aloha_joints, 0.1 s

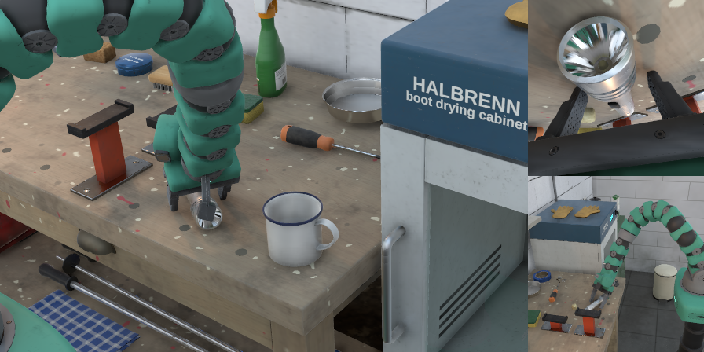R joints -7 14 26 29 -8 3 -84, 557 105 18, 29 50 -82, -86 52 1, 73. Torso joints 417. Camera -278 -814 769, 64 58 -50, 64 -76 -8
[-0.126, 0.244, 0.461, 0.514, -0.136, 0.048, -1.471, 0.66, 0.417]

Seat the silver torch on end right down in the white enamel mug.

[-0.128, 0.244, 0.461, 0.514, -0.136, 0.049, -1.471, 0.30, 0.417]
